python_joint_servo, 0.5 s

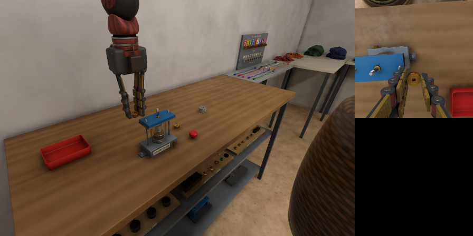R joints -38 31 29 80 0 40 -155, 531 391 170, 0 0 -100, -23 97 0, 24. Torso joints 380. Camera 52 501 409, 77 -42 -49, -47 -88 1
arm.servo_j([-0.664, 0.542, 0.505, 1.388, -0.007, 0.700, -2.707])
arm.gripper.move(0.024)
torso.move(0.380)

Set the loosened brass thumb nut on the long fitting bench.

arm.servo_j([-0.721, 0.806, 0.484, 1.174, -0.004, 0.665, -2.025])
arm.gripper.move(0.010)
